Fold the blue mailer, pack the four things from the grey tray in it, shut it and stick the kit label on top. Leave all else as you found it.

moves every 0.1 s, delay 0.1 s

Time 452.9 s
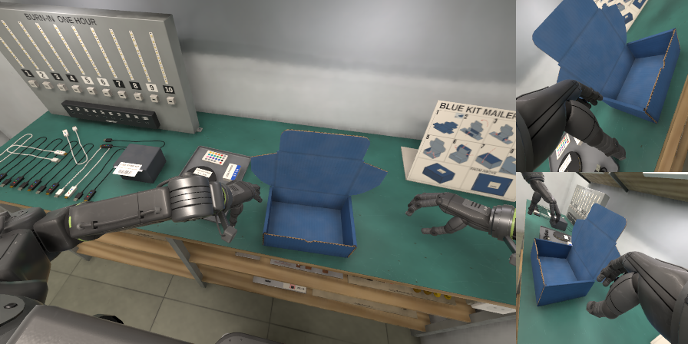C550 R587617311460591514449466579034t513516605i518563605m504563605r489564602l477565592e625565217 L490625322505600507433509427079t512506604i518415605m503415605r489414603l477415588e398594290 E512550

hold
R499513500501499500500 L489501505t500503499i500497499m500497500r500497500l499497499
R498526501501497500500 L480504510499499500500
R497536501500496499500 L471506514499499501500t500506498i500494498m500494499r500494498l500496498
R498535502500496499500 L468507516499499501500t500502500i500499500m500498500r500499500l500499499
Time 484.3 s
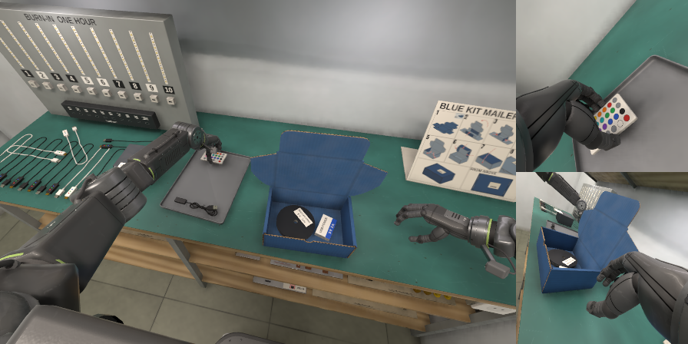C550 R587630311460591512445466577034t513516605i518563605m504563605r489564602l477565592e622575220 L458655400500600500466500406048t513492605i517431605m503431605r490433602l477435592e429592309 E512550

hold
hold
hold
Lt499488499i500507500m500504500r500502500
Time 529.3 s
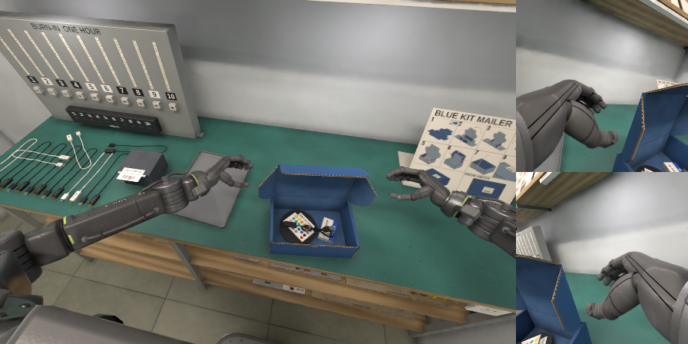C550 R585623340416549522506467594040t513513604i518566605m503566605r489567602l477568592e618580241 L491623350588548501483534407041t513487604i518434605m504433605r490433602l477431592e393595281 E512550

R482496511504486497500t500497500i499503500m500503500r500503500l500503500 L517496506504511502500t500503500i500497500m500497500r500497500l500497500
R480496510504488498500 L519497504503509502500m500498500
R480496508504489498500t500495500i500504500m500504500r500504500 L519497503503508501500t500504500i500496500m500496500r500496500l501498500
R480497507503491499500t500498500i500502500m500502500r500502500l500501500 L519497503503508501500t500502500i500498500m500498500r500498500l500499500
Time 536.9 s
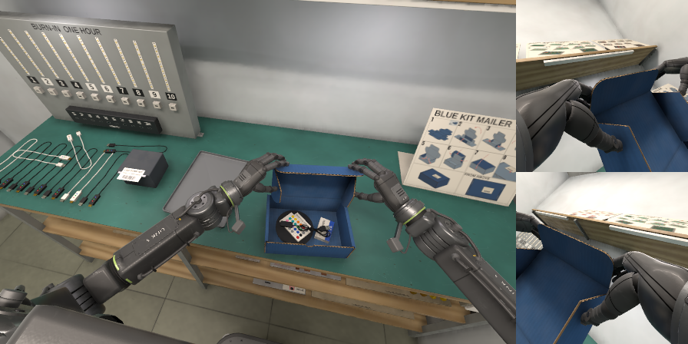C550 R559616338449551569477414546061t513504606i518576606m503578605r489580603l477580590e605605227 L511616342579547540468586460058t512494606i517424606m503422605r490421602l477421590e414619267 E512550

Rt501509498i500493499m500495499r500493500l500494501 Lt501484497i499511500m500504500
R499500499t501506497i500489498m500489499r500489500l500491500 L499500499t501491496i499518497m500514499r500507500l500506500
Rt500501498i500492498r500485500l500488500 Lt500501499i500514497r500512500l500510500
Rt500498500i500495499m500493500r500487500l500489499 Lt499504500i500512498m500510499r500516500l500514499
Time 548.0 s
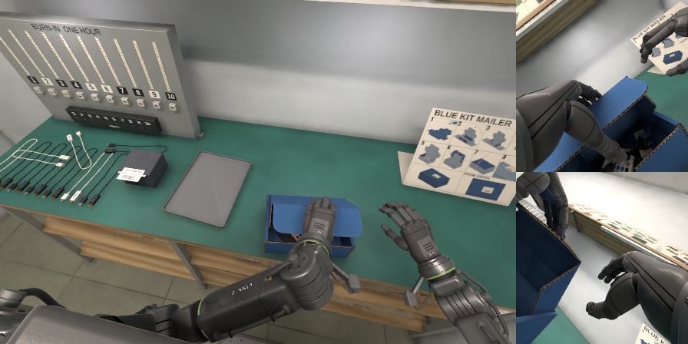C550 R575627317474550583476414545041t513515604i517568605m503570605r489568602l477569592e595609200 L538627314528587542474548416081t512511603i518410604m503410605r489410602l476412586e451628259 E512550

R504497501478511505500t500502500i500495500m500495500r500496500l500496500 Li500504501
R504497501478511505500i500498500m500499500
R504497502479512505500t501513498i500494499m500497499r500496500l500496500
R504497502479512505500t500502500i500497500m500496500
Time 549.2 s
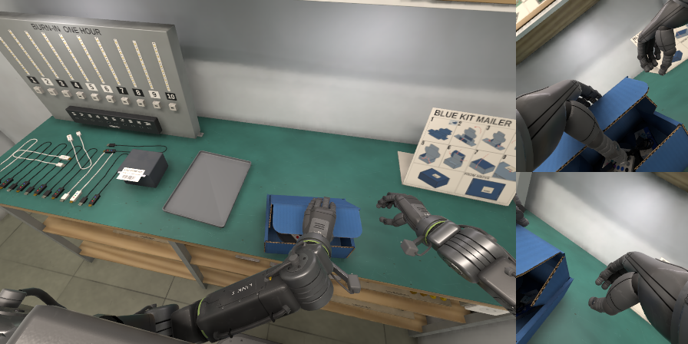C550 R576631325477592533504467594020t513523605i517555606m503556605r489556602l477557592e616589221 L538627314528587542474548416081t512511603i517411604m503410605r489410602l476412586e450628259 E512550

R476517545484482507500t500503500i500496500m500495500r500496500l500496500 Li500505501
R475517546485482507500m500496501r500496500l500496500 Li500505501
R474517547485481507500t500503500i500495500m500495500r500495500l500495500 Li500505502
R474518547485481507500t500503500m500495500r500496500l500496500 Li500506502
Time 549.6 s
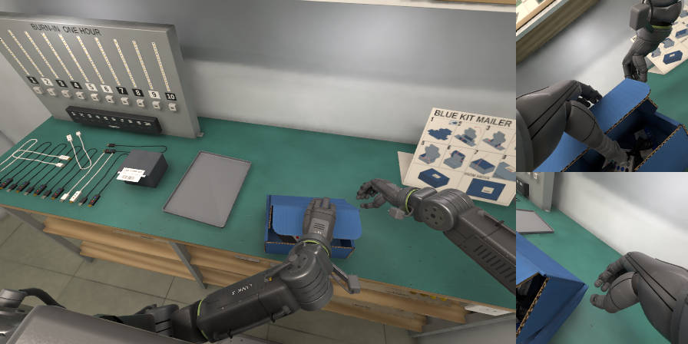C550 R569638338466593509488486598011t513528604i517551605m503552605r489551603l477553592e613590242 L538627314528587542474548416081t512511603i518414605m503410605r489410602l476412586e450628259 E512550

R473518546485482507500t500507498i500496499m500497499r500495500l500495500
R469519539487484506500t502519493i500490496m500495498r500495500l500495500 Li499506501
R464521530490488505500t500501501i500497500m500496500
R460522517494492503500t499498502i500498501r500497499l500496500
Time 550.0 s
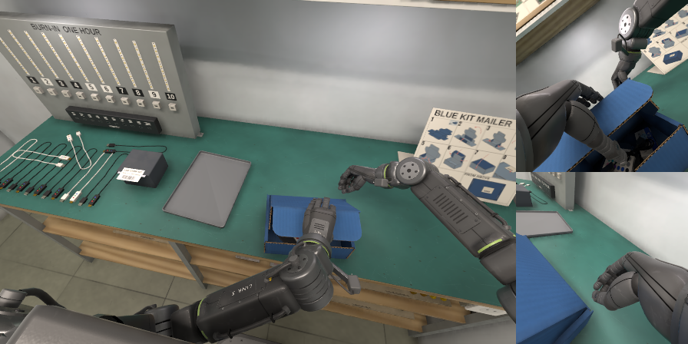C550 R561644353458590485468501595000t513536602i517545604m503547604r489545603l477547592e598593265 L538627314528587542474548416081t512511603i518417606m503410605r489410602l476412586e450628259 E512550

R459522506t500498502i500497501m500497501l500498500 Lt500499500
R463520497t500503500i500496500m500499500 L499506499499502501500
R468517492t502519492i499489495m500494497 L500513499498504501500
R477512488t505533480i498480490m501490495 L500516501502505499500
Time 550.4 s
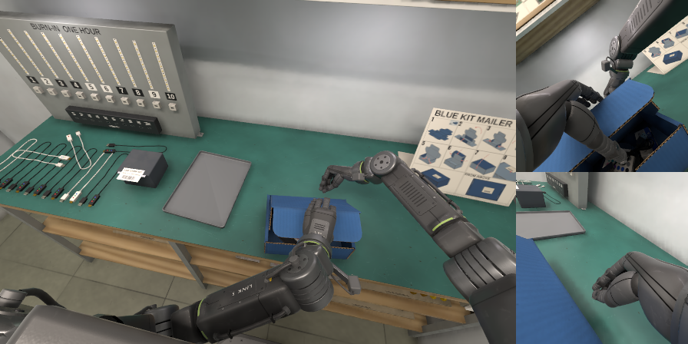C550 R549651357457587477461505592000t512535604i518544606m503543605r489543602l477544592e587596274 L538627314528587541474548416081t513510603i517418606m503410605r489410602l476412586e450628259 E512550

R486507486500500500500t505531481 L500514502507506497500t500498501i500506501m500503500r500503500l500502501
R493503488t504519489i499487494m501494497 L500513508508507497500i501506501m500502500r500501500l500501500
Rt502509495i499492497m499496498 L501514514504508499500t499494502i501510502m500503500r500503500l500502501
Rt501500499i501497499m499499500 L501513516502508500500t499491502i501509502r500504500
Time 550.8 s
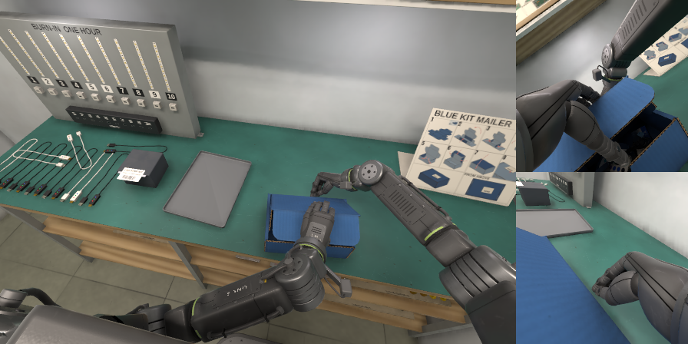C550 R543655353457587477461505592000t511541602i517542605m504542605r489542602l477544592e587599272 L539632315532584544470553421081t513513603i517416605m503412605r489412602l476414587e446628260 E512550

Rt501497500i502498499m499500500 L501511516501507500500t499478505i500513503m500505501r500507500l500504503
Ri501498499 L501507512501504502500t499462504i500524503m500509501l500505503
R500500497t500497500i500498500 L501504509500502504500t498450500i499533502m500514501
Rm500499500 L501502507499501506500i499533500m500513500r501507501
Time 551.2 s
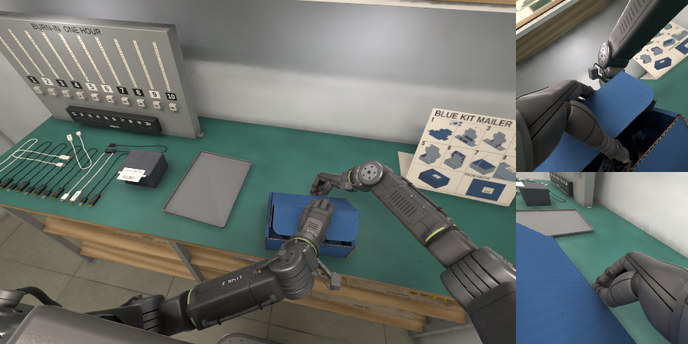C550 R543655353457587477461505592000t511540601i519544606m503543605r489542602l477544592e587599272 L539634319536582544465556425078t516505605i517414605m503415606r489418602l476417589e443627263 E512550

L501500505499500507500t500463493i500525497m500511499l501504502
L500498504499500507500t502473487i500531491m500523496r500505500l501508502
Rt500498501 L499498503499499507500t502481490i500524494m500519497l500509502e507497512
L499498503499499507500t500497499i499507500m500502501r500499500l499500500
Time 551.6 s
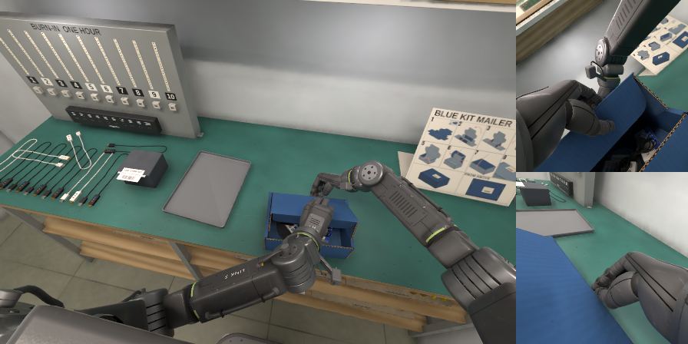C550 R543655353457587477461505592000t512539601i519544606m503543605r489542602l477544592e587599271 L540635321530585544461553425021t515469605i518436606m503434605r490424603l477423591e445627266 E512550

L499498502498499506500t500510504i499490502m500485503r500496500l499492498
L499499502497500505500t500511504i499488502m500481502r500495500l500491497
Rm501499500 L499500503496500504500t499504502i499495501m500491500r500499500l500497499
Rt501500500 L499501503495500504500t499500500i500500499m500497499l500499500
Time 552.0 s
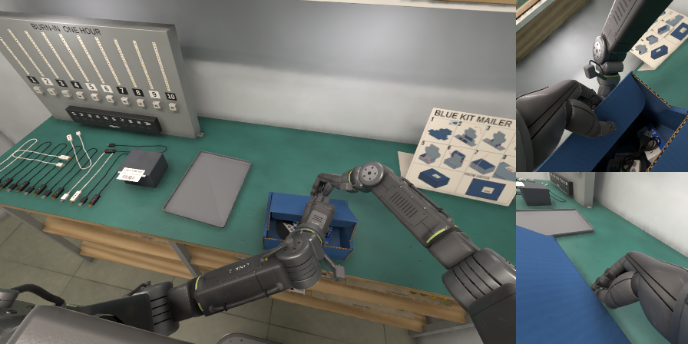C550 R543655352457587477461505592000t511538602i519543606m503542605r489542602l477544592e587599271 L539634322524587542458549424032t515475606i518432607m503430606r490422603l476419590e447626269 E512550

Ri499498499 L499502503495500503500t499501499i500499499m500497499r500498500l500497499
Rm500499499 L499502502496500502500t498508498i500496498m500491500r500492500l500493496
Rt500501500 Lt497520497i500493498m500487500r500487498l500490494
L499500500499500501500t497519497i500496498m500491500r500489498l499491494
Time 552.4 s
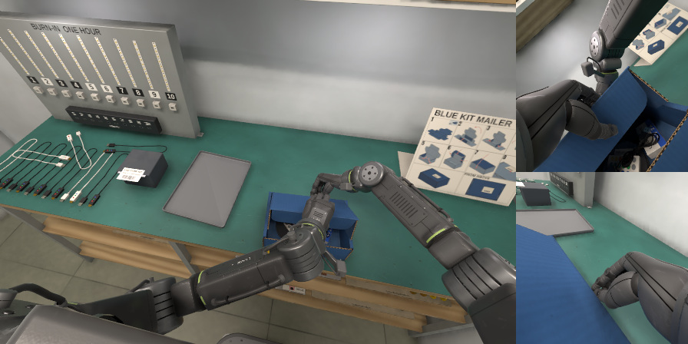C550 R543655352457587477461505592000t512537602i519543606m504542605r489542602l477544592e587599271 L539635323521590538456543421041t515480606i517428606m503424605r490418603l477417589e448625270 E512550

Lt497510497m500501499r500501500l499498499
Lt499503500i500502501m500510500r500510501l500510505
Lm500512500
Lt500493502i500506501m501500500r500512500l501510504
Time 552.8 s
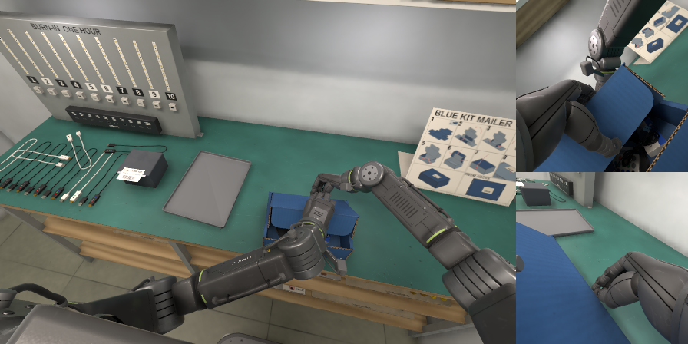C550 R543655352457587477461505592000t512537602i519543606m503542605r489542602l477544592e587599271 L539635323520591537456542421063t513497603i517423604m503420605r490414602l476415587e449625271 E512550

L498501498500502500500t500490501i500507500m500496500r500510500l500506502
L497504496499505500500i500507500m500496500
L496508493500507500500i500507500
L495511491503506498500t499495500i500508500l499499499
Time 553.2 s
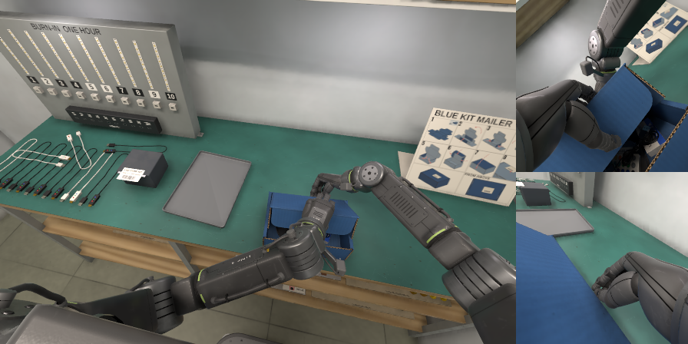C550 R543655352457587477461505592000t512538602i519543606m503542605r489542602l477544592e587599271 L539635322521591536454542421057t514492605i517425605m503421605r490427602l478428593e448625271 E512550

L495514490506504496500r500501500
L496515489507502495500t498497500
L495515489507501496500t499498500i500505500l500498499
L493512490506501497500t501500500i500501500r500499500l500499500
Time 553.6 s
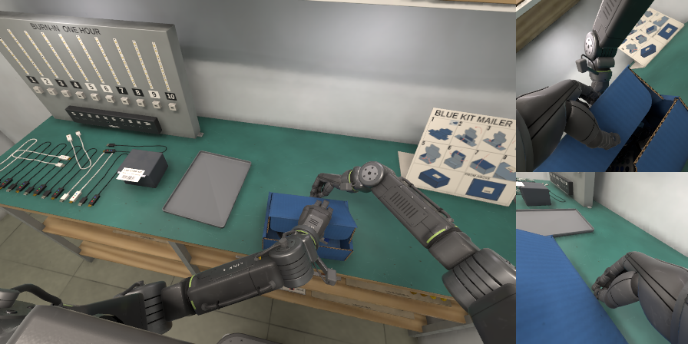C550 R543655352457587477461505592000t512538602i519543606m503542605r489542602l477544592e587599271 L538639320526588539452547426055t513490605i517425605m503421605r490429602l477430593e443626268 E512550

L490508492505501497500t501501500i500499500m500499500
L488506492504500497500t500502500i500499500m500498500r500498500l499497499
L487504493504500497500t499501500i500502500m500499500r500499500l500498500
L487504493504500498500t499501500i500502500m500499500r500498500l500498499
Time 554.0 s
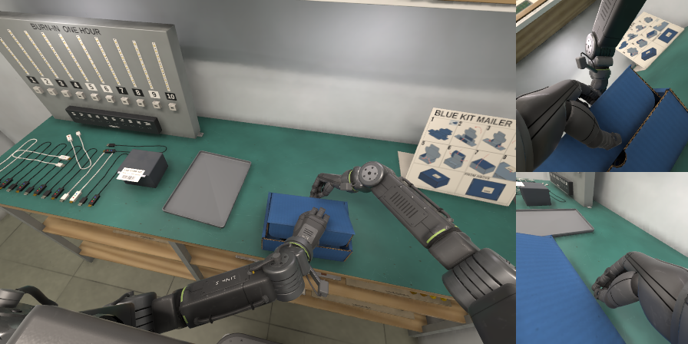C550 R543655352457587477461505592000t512538602i519543606m503542605r489542602l477544592e587599271 L536642317529585544453553429059t515492605i517421605m503420605r490427602l478429593e438627264 E512550

L488504494t499505500i500499501m500495500r500494500l500494498
L490504494500500500500t498514499i500495501m500492500r500489500l499490497
L493504494497500501500t498510499i500500501m500497500r500495500l500496499
L495503494496500503500t499510499i499498500m500494499r500493500l499493497
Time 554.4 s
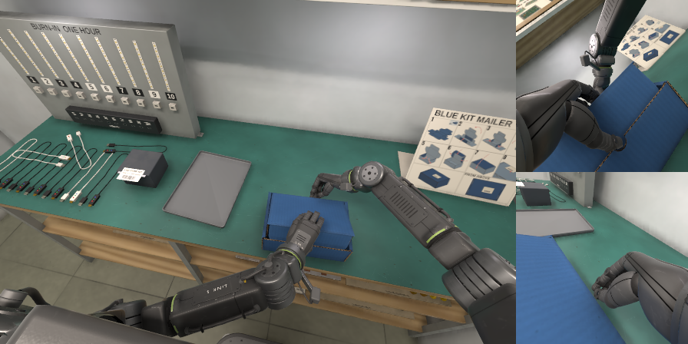C550 R543655352457587477461505592000t512538602i519543606m503542605r489542602l477544592e587599271 L532643315531583547454556431070t514498605i518415605m503415606r490421603l477423591e434627261 E512550

R502496500500501500500 L496503494495500504500i499499500m500495499r500495500l499493497
R511489501500502500500 L497503494494500504500t500505499i499498500m500494498r500493500
R521479501500504500500 L497503494493500504500t500504499m500495498r500495499l500494497
R530471501501505499500 L497504494491500505500l500496498
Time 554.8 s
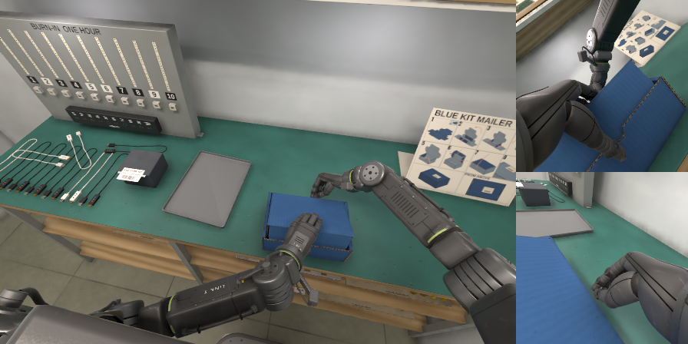C550 R544654353457587477462505592000t512538602i519543606m503542605r489542602l477544592e588598271 L531644314528586543452551429081t513508604i518408603m503408604r490413603l476416588e434627261 E512550

R536467496502505497500e531483487 L498504494489500507500
R538466484506503494500 L498506495485499510500i500505502m500501501
R537468470510500490500 L498509495484499511500i500506502m500503501e513498515
R535471458512498487500 L499512495485500510500m500504502
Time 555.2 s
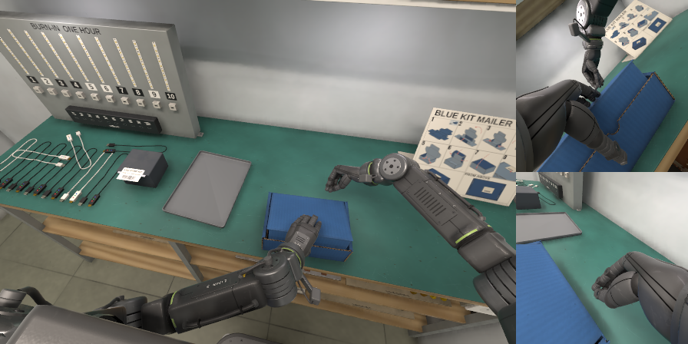C550 R555644352458589482467504594000t512538602i519543606m503542605r489542602l477544592e597593266 L530646312521592532449539423081t513511603i518407603m503406603r489410602l476412586e435627263 E512550

R534472453514497485500 L499511496488500508500i499506501
R532473451514496484500 L499508497i499505501
R529475453513496485500 Lm500503501
R524480460511496488500
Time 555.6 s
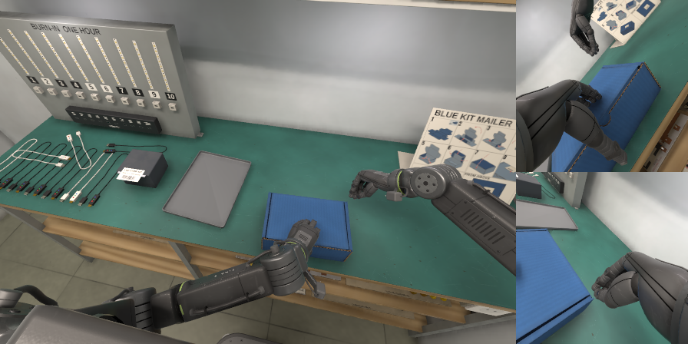C550 R567635339474596495465495594000t512538602i519543606m503542605r489542602l477544592e612587250 L530650310512597519446522419081t513511603i517412604m503408605r489410602l476412586e439626266 E512550

R517485471508497491500i500498500 Li500503501m501504501
R510491483 Li500504502
Li500505502
R500499497500499499500 Li500506502m500504501
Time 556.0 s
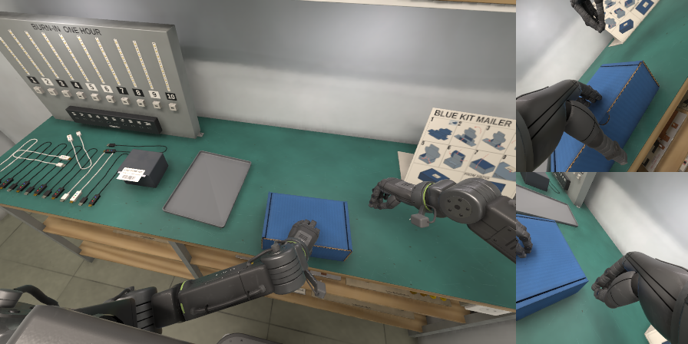C550 R574630329486599505461490592000t512538602i519543606m503542605r489542602l477544592e619580238 L530650310511598518446521418081t513511603i517413605m503409605r489410602l476412586e439626267 E512550

hold
hold
Li501502500m500502500
L498499499m500501500
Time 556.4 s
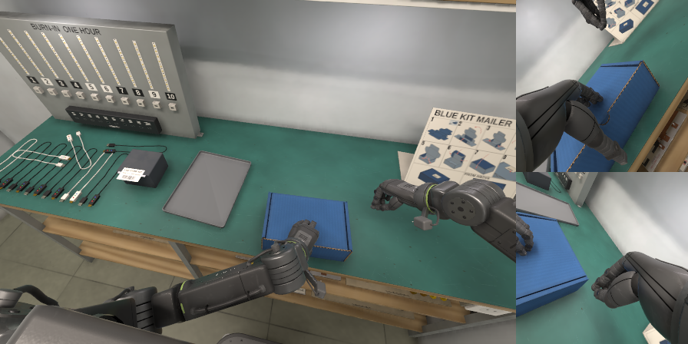C550 R574630328486599505460490591000t512537603i519543606m503542605r489542602l477544592e619580237 L530650310511598518446521418081t513511603i517417606m504411606r489410602l476412586e439626266 E512550

R497499492 L498489499i501501500
R496499483500501500500 L497476500500501499500t500499501i500501501m500502500r500503501l500501501
R495499476 L490470506501503497500t500498501i500499500m500500499l500502501
R494499475i499498499 L481471512503506494500t500490503i499504501m500502500r500506500l500504502
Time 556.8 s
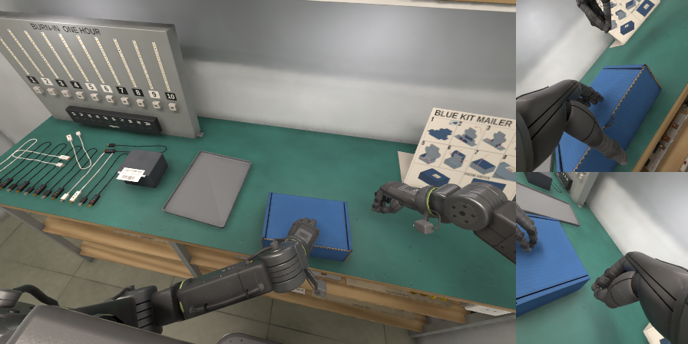C550 R574629325486599505461490591000t512537603i519543606m503542605r489542602l477544592e620579235 L529646310512598518446521419081t513511603i518417606m504413606r490411602l476413586e439626267 E512550

R495499481500501500500 L472478517504508491500t500496501i500501499m500503500r500503500l500501501
L468484520505509489500t500495500m500505500r500504500l500501501
L466488521505509489500t500497500i500495498m500505500r500505500l500504502
L466489521505509489500t500496500i500497498m500505500l500506503
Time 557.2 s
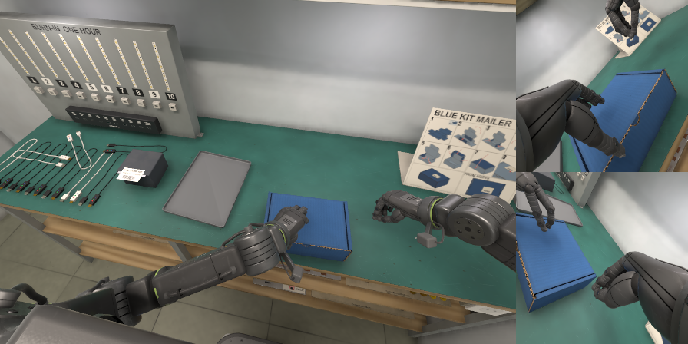C550 R573629320486599506462490592000t512537603i519543606m503542605r489542602l477544592e622576231 L521639316523595520441530425072t513504605i518421607m504417605r490416602l476415587e428623271 E512550

L467490521505509489500t500496500i500503498m500505500r500504500l500503501
L467490521505509489500t500496500m500505500r500505500l500503501
L467490521505509489500t500497500i500491498m500505500r500505500l501505502
L466490521504509489500t500496500m500505500r500505500l500506501
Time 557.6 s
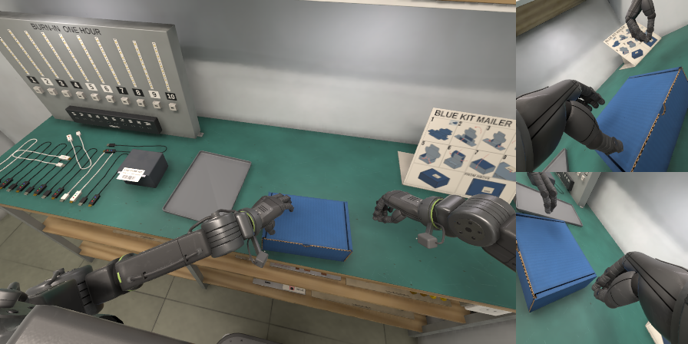C550 R573629319486599505462490592000t512537603i519543606m503542605r489542602l477544592e622576230 L511636323536590522438541433062t513499605i517424606m504423605r490423602l477423591e412616273 E512550

L466490521504509489500m500505500r500505500l500505501
L467491521504509489500t500495500m500505500r500505500l500505500
L467491521505509489500t500491500m500505500r500505500l500504500
L467491521505509489500t500490500m500505500r500505500l500504500
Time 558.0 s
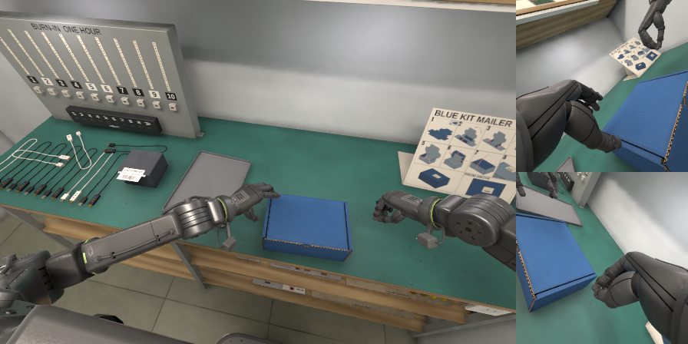C550 R573629319486599505462490592000t512537603i519543606m503542605r489542602l477544592e622576230 L502633331549584522437552442060t513494605i517414605m504429605r490429602l477430592e399605275 E512550

L466491521505509489500t500491500m500505500r500505500l500504500
L464491522505508489500t500496500m500505500r500505500l500504500
L456491522506506489500t500497500m500505500r500505500l500504500
L448493521507502490500t500497500m500505500r500505500l500504500
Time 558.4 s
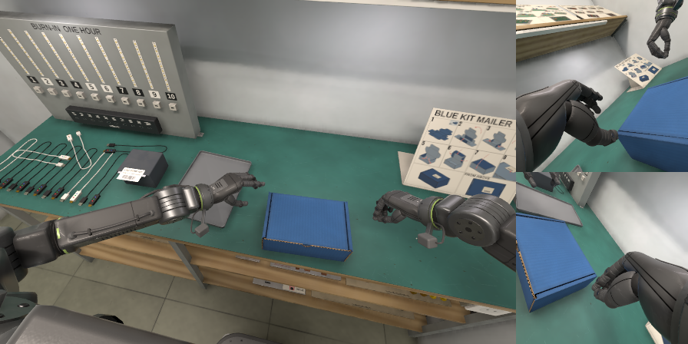C550 R573629319486599505462490592000t512537603i519543606m503542605r489542602l477544592e622576230 L491630338561576521439562451047t513485605i517414605m504435605r490435602l477435592e390592280 E512550

L439497517507497492500t500497500m500505500r500505500l500504500
L435501512508491495500i500499500m500501500r500501500l499500500
L432504508508486497500t500488497i500507502m500503499r500493500l500492500
L431506505508483498500t500499500i500499500m500501500r500499500l500499500
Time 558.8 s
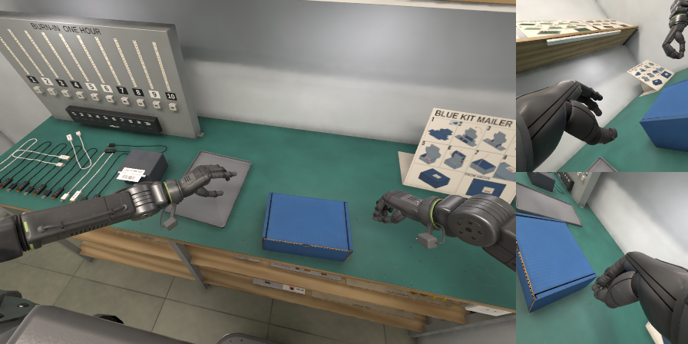C550 R573629319486599505462490592000t512537603i519543606m503542605r489542602l477544592e622576230 L472628344567569529447571454042t513482605i517414605m504440605r490439602l477437592e383583277 E512550

L431507504507481499500t500501500i500504500r500503500l500503500
L431508504507481500500i500507499l500503500
L432508504507481500500l500503500
L432508504507480500500i500505498
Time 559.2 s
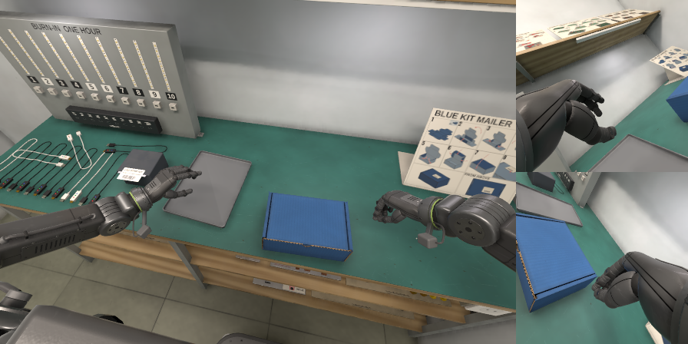C550 R573629319486599505462490592000t512537603i519543606m503542605r489542602l477544592e622576230 L449630347560564548458576451035t513480604i517423607m504441605r490440602l477437592e377578268 E512550

L432508504508480500500i500506499
L432509504507480500500i500511500
L431509504507480500500i500512500
L432509504507480499500t500498500i500507500m500501500
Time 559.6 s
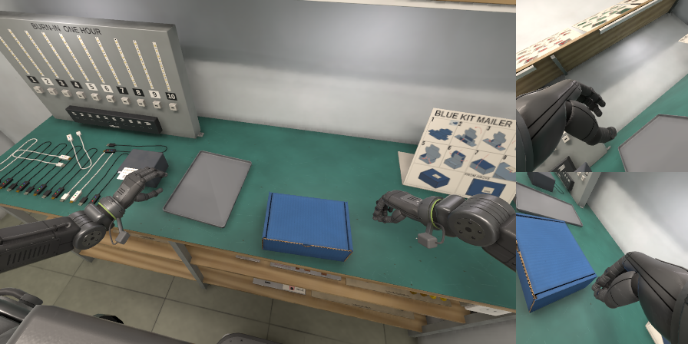C550 R573629319486599505462490592000t512537603i519543606m503542605r489542602l477544592e622576230 L426632349548559564469580449031t513481604i517433605m504441605r490441602l477439592e375574264 E512550

L432509504507480500500t501480495i500506499m500505499
L432509503507480500500t499500500i500503500m499500500
L432509503507480500500i500503500m500498500
L433509504507481499500t499510502
